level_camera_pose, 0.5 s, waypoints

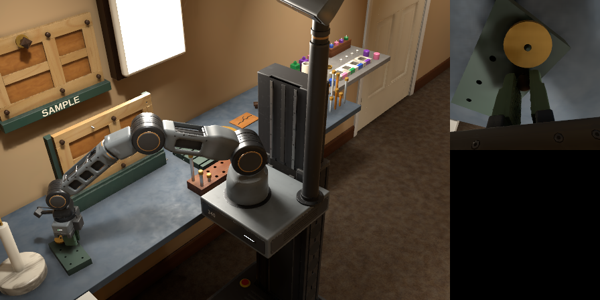R -551 1098 1150, -1 100 0, 12 0 99, 14. Base. Camera 1964, -3 56 83, 100 5 0
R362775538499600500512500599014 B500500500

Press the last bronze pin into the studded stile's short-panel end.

R365760542490599511511491599000
